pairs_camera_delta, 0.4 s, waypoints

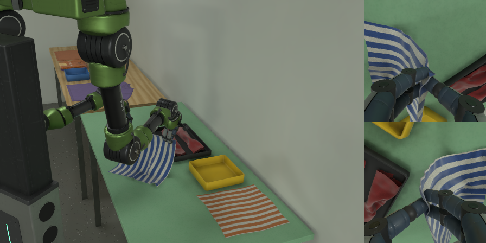R -55 82 1794, -12 77 63, -52 49 -70, 0, tips 0 -5 142, 12 6 145, -12 7 146. L -258 39 1869, 22 85 48, 37 -53 76, 0, tips 0 5 146, 12 -3 148, -12 -5 147. Base. Camera 1014, 3 -90 -43

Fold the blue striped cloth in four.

R: position x=+15 y=+5 z=+42 rotation rx=-0.8 ry=-0.3 rz=+0.5 thumb thumb_x=+0 thumb_y=+10 thumb_z=-5 index index_x=+0 index_y=-9 index_z=-4 middle middle_x=+0 middle_y=-9 middle_z=-4 | L: position x=+14 y=+6 z=+43 rotation rx=-1.0 ry=-0.1 rz=+0.3 grip=+1 thumb thumb_x=+0 thumb_y=-17 thumb_z=-9 index index_x=+0 index_y=+15 index_z=-7 middle middle_x=+0 middle_y=+13 middle_z=-6 | base forward=+0 left=+0 turn_left=+0.0
